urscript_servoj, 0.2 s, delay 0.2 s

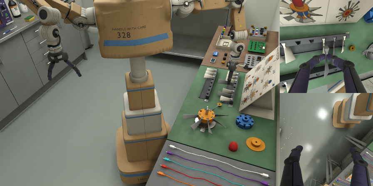R joints -16 131 20 132 -61 28 63, 271 -384 1167, 0 0 -100, 0 100 0, 126, tips 0 -74 146, 0 74 147. L joints 37 98 -108 97 -8 7 -125, 126 572 870, 19 -12 -97, 81 -54 23, 0, tips 0 7 145, 0 -8 145. Torso joints 640. Base. Camera 1265 -62 1809, -77 4 -63, 11 99 -8
servoj([-0.2729, 2.2899, 0.3546, 2.3120, -1.0627, 0.4846, 1.1011]) # right
rq_move(0) # right
set_thumb([0.000, -0.074, 0.146]) # right
set_index([0.000, 0.074, 0.147]) # right
servoj([0.6423, 1.7066, -1.8914, 1.7006, -0.1341, 0.1178, -2.1855]) # left
rq_move(255) # left
set_thumb([0.000, 0.007, 0.145]) # left
set_index([0.000, -0.008, 0.145]) # left
set_torso([0.640])
set_base([0.000, 0.000, 0.0000])

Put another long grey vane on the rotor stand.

servoj([-0.2721, 2.2891, 0.3542, 2.3122, -1.0629, 0.4849, 1.1007]) # right
servoj([0.7161, 1.6266, -1.6894, 1.9352, -0.4237, -0.1289, -2.1421]) # left
set_thumb([0.000, -0.015, 0.132]) # left
set_index([0.000, 0.025, 0.124]) # left
set_base([0.000, 0.000, 0.0004])
